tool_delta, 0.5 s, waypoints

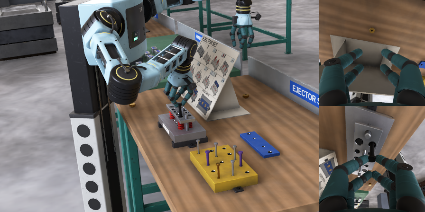R 20 548 1572, -16 94 29, -87 0 -49, 10, tips 18 -13 131, 19 14 130, -19 6 128, -19 -6 128. L 319 450 1962, -8 100 -3, 41 0 -91, 36, tips 19 26 131, 19 -26 131, -19 -26 131, -19 26 131. Base. Camera 1521, -3 34 94, 100 8 0

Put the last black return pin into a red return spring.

R504500513500500500490t500510496i500484493m500492496r500508496 L500500500500500500499t500500501i500500500m500500500r500500500 B500500500
